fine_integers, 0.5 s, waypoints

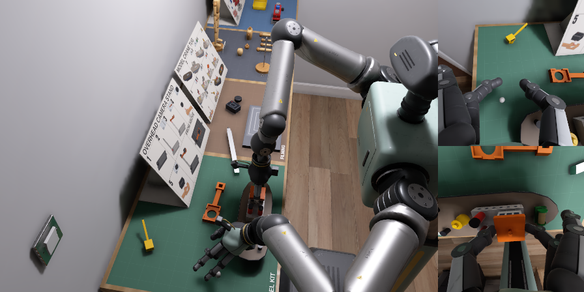R 418 6 124, -1 0 -100, 0 -100 0, 46, tips 0 -34 145, 23 88 140, 0 30 145, -23 88 140. L 533 242 144, 70 -11 -71, -17 -99 -1, 29, tips 0 24 144, 23 -100 132, 0 -23 146, -23 -102 130. Base. Camera 418 840 1188, 11 -69 -72, -99 -17 1
41782,557,12424,-31395,-42,177,4645,0,-3415,14498,2303,8824,13958,0,3000,14548,-2303,8811,13985,53292,24171,14384,28461,-2476,11732,2936,0,2428,14439,2303,-9994,13155,0,-2278,14611,-2303,-10192,12958,0,0,0

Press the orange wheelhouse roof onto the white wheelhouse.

41704,519,10875,-31453,-45,181,2962,0,785,12598,2303,7912,14439,0,-2600,11048,-2303,7929,14425,53321,24126,14391,28464,-2477,11735,2946,0,2421,14446,2303,-10324,12835,0,-2364,14587,-2303,-10138,12969,-58,73,4
